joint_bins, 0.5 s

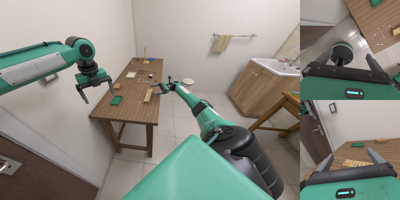R joints 38 49 -21 44 141 -89 83, 668 -516 110, 40 91 -1, 92 -40 0, 110. L joints 105 4 -87 79 104 -96 76, 570 -95 308, 0 0 -100, 0 -100 0, 110. Torso joints 610. Camera 123 -55 610, 60 -46 -66, -61 -79 0

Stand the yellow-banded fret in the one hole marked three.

done
